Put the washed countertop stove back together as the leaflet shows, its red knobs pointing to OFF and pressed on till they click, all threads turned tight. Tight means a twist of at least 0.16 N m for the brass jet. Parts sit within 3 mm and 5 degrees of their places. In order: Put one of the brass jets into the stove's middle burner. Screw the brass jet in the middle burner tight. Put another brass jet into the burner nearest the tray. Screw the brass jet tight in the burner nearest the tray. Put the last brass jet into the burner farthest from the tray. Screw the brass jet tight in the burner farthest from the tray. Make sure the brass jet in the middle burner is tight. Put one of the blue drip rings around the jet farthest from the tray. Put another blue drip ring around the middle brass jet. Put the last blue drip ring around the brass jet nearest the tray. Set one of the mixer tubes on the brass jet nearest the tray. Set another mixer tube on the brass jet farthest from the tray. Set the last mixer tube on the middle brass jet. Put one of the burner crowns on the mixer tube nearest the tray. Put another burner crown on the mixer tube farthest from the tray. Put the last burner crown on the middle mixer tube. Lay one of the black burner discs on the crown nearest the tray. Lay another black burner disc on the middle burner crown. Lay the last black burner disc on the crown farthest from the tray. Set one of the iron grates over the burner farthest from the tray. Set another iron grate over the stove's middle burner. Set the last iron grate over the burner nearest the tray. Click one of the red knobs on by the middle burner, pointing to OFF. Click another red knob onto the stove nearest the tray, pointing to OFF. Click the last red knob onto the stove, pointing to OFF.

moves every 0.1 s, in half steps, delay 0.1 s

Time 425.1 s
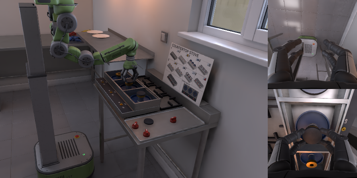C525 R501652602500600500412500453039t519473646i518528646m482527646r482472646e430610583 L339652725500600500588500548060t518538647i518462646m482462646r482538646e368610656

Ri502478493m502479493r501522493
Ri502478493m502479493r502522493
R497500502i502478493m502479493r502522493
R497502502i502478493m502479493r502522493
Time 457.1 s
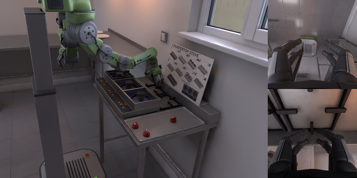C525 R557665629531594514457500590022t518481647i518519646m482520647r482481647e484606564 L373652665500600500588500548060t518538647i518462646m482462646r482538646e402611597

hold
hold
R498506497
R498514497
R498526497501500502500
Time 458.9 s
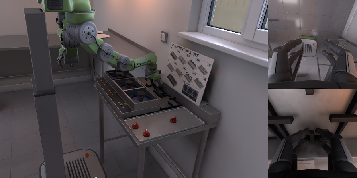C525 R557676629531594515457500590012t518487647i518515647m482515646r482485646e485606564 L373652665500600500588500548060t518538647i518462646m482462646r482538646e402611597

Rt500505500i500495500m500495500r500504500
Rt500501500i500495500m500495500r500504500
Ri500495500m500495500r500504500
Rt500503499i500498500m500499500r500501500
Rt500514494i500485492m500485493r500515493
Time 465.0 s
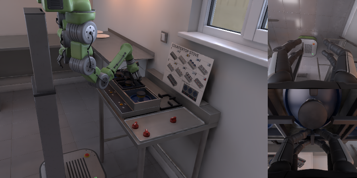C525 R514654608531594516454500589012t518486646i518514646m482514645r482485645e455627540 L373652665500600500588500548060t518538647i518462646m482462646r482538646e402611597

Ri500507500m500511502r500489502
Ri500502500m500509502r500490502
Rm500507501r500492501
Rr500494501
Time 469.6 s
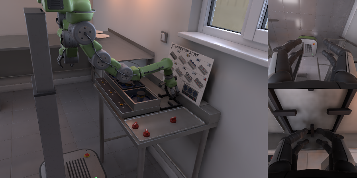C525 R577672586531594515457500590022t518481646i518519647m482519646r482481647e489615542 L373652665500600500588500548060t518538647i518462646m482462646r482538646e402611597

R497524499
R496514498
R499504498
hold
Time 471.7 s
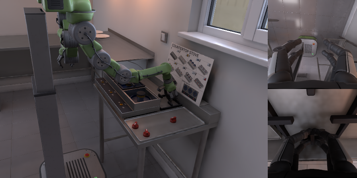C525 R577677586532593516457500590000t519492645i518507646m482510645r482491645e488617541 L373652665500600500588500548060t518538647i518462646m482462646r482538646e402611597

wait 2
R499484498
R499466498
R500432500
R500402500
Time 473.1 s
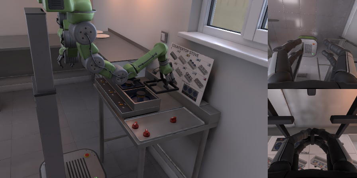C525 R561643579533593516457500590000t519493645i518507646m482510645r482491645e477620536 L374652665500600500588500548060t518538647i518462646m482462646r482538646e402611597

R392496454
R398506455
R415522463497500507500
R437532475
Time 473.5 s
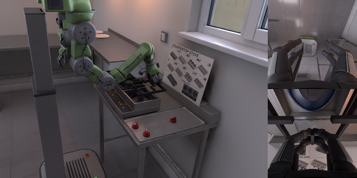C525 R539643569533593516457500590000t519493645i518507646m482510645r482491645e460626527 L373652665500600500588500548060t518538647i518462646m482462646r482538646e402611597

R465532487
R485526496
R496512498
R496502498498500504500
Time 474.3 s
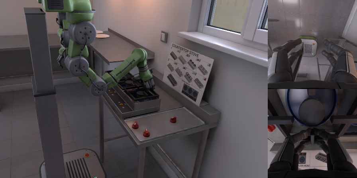C525 R533651567531594515457500590000t519493645i518507646m482510645r482491645e455629524 L373652665500600500588500548060t518538647i518462646m482462646r482538646e402611597

R499496498
R499498498497498502500
R499500498i500466475m500466479r500534479
R497502499
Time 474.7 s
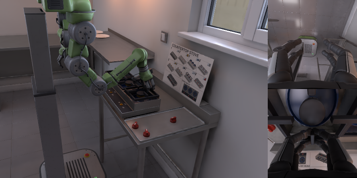C525 R534651567531594514456501590000t519493645i518507646m482510645r482491645e455629525 L374652665500600500588500548060t518538647i518462646m482462646r482538646e402611597

R496506498
R496506498
R496506498
R497504499
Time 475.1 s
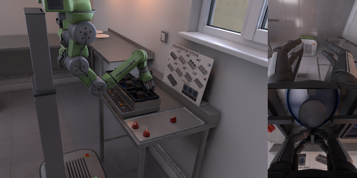C525 R534653567531594514456501590000t519493645i518507646m482510645r482490645e454629524 L373652665500600500588500548060t518538647i518462646m482462646r482538646e402611597

R497502499
hold
hold
hold
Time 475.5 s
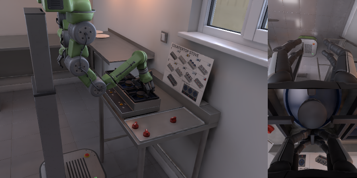C525 R534654567531594514456501590000t519493645i518507646m482510645r482490645e454630524 L373652665500600500588500548060t518538647i518462646m482462646r482538646e402611597

hold
R496498498
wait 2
R497504499500500500500t500512494i500481490m500482492r500519492
Rt500501500i500499500m500499500r500501500
R496502498t500499500i500501500m500501500r500499500
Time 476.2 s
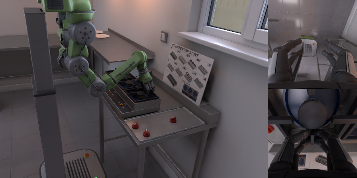C525 R534655567533593515456501590000t519492645i518507646m482510645r482490645e453630524 L373652665500600500588500548060t518538647i518462646m482462646r482538646e402611597

Rt500498500i500501500m500501500r500499500
Rt500498499i500501499m500501500r500499500
Rt500498499i500502499m500502500r500498500
Rt500494500i500509499m500507501r500493501
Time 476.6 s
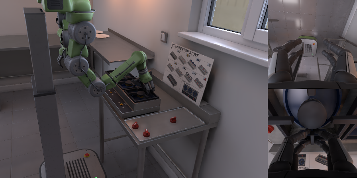C525 R533654567532594515456501590005t519489645i518510647m482512645r482488645e453630524 L373652665500600500588500548060t518538647i518462646m482462646r482538646e402611597

Rt500494501i500510499m500509501r500492501
Ri500507500m500510502r500491502
Ri500503501m500509502r500491502
Rt500499501i500500501m500507502
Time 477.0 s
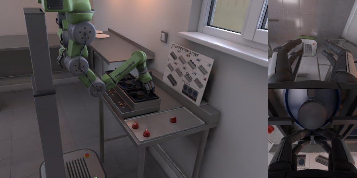C525 R533654567532594515456501590019t519483646i518518646m482518645r482482646e453630524 L373652665500600500588500548060t518538647i518462646m482462646r482538646e402611597

Rm500506502r500494502
Rr500495502
hold
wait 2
R502498499r500497501
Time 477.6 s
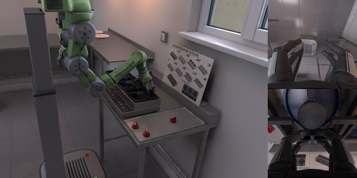C525 R533654567532594515456501590020t519482647i518518647m482521646r482479647e453630524 L373652665500600500588500548060t518538647i518462646m482462646r482538646e402611597

R502488499m500503502
R505466497t500493500i500506500m500508501r500492501
R512440492499500503500t500492500i500508500m500504500r500495500
R527430482499500506500m500501499r500498499
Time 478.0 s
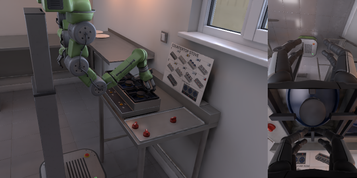C525 R534648566531594514456501590028t519477647i518522647m482528648r482473648e457627525 L373652665500600500588500548060t518538647i518462646m482462646r482538646e402611597

R548432468497502509500
R568446450493502512500
R579464438491502516500t500499500
R581484427492504517500
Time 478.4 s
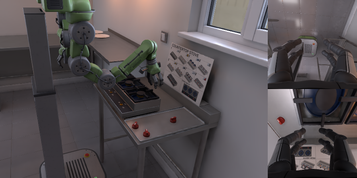C525 R547637557523597511457500590036t519474647i518526647m482526647r482474647e471617528 L373652665500600500588500548060t518538647i518462646m482462646r482538646e402611597

R575496418492504517500
R567506412491504516500
R558516411491504516500
R547534411493502514500e545470474 Le500502500
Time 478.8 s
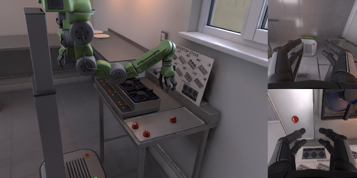C525 R561638540510599505460500591036t519474647i518526647m482526647r482474647e486608524 L373652665500600500588500548060t518538647i518462646m482462646r482538646e402611597

R539550414493502512500
R529568425494502509500
R521582441496502508500
R509586460496502505500
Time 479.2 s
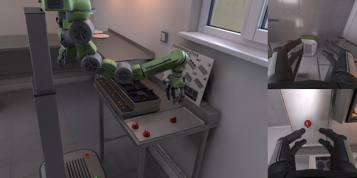C525 R568651524501600501460499592036t519474647i518526647m482526647r482474647e493607519 L373652665500600500588500548060t518538647i518462646m482462646r482538646e402611597

R503580479
R499562491
R499542498
R497524502
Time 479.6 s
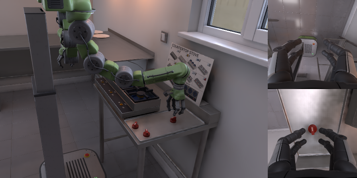C525 R569664521500600500461499592036t519474647i518526647m482526647r482474647e492611518 L373652665500600500588500548060t518538647i518462646m482462646r482538646e402611597

hold
hold
hold
hold
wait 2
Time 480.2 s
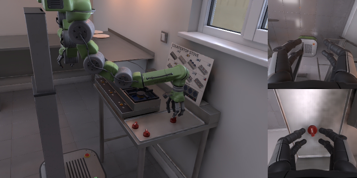C525 R569666521500600500461500592036t519474647i518526647m482526647r482474647e492612518 L373652665500600500588500548060t518538647i518462646m482462646r482538646e402611597

R500496500
hold
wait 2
R497504499500496500500
R497512499500492500500
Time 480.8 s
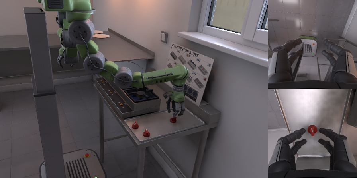C525 R569665521500600500461500592036t519474647i518526647m482526647r482474647e492612518 L373652665500600500588500548060t518538647i518462646m482462646r482538646e402611597

R497528499500486500500
R497540499500484500500
R497544499500488500500
R500538500
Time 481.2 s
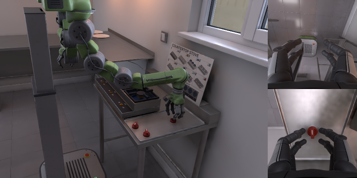C525 R569672521500600500452500588036t519474647i518526647m482526647r482474647e492614518 L373652665500600500588500548060t518538647i518462646m482462646r482538646e402611597

R498528501
R497518499
hold
hold
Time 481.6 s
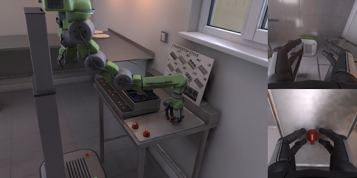C525 R569677521500600500451500587036t519474647i518526647m482526647r482474647e492614518 L373652665500600500588500548060t518538647i518462646m482462646r482538646e402611597

R497502499
Rt500503500i500497500m500497500r500503500
Rt500506500i500495500m500494500r500505500
hold
Rt500506500i500495500m500494500r500505500
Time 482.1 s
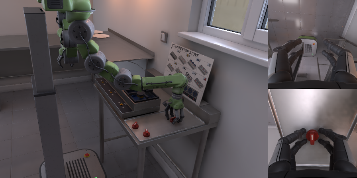C525 R569677521500600500451500587030t519477647i518523647m482523647r482477647e492615518 L373652665500600500588500548060t518538647i518462646m482462646r482538646e402611597

Rt500506500i500495500m500494500r500505500
Rt500506500i500495500m500495500r500505500
Rt500506500i500495500m500495500r500505500
Rt500501500i500495500m500499500r500505500
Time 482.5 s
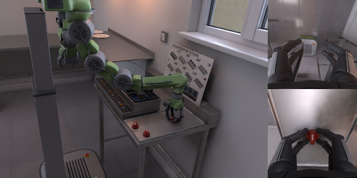C525 R569677521500600500451500587018t519484647i518518647m482518647r482482647e492615518 L373652665500600500588500548060t518538647i518462646m482462646r482538646e402611597

Rt500506497i500492497m500491497r500508497
Rt500517492i500476489m500475489r500523490
Rt500527486i500464479m500463479r500535480
Rt499528485i500462477m500461476r500537477
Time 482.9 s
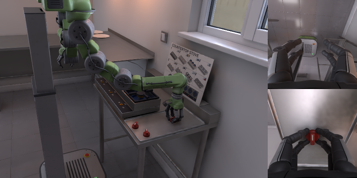C525 R569678521500600500451500587011t520487645i518515645m482514645r482486646e492615518 L373652665500600500588500548060t518538647i518462646m482462646r482538646e402611597

Rm500464477
Rt498525486m500465478
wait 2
R497486499
R497468499500498500500
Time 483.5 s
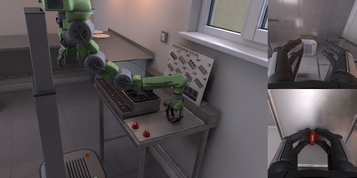C525 R569678521500600500451500587011t520488645i518515645m482513645r482486645e491615518 L373652665500600500588500548060t518538647i518462646m482462646r482538646e402611597

R492440506500492500500
R480420513500482500500
R458410528500464500500
R440414540500448500500
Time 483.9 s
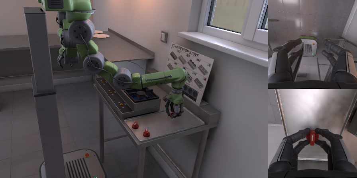C525 R565663524501600500440500580011t520488645i518514645m482513645r482486645e488613519 L374652665500600500588500548060t518538647i518462646m482462646r482538646e402611597

R423428551499432503500
R413442558499422503500
R407456562499416503500
R405466563499414503500
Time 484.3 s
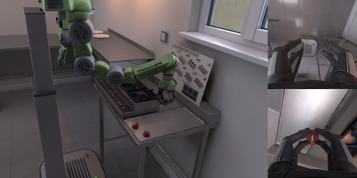C525 R548650535501600500408501540011t520488645i518515645m482513645r482486645e475611522 L373652665500600500588500548060t518538647i518462646m482462646r482538646e402611597

R404474564499412503500
R402480565499410503500
R400486567499410503500
R400490567499410503500
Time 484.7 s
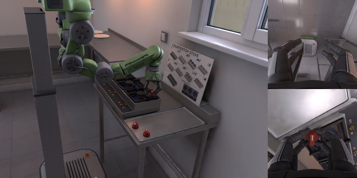C525 R528646548501600499402501478011t520488645i518515645m482513645r482486645e459607523 L373652665500600500588500548060t518538647i518462646m482462646r482538646e402611597

R399494568501408502500
R399496565502408503500
R399498565499408503500e455500487
R400500567499410503500e463506488
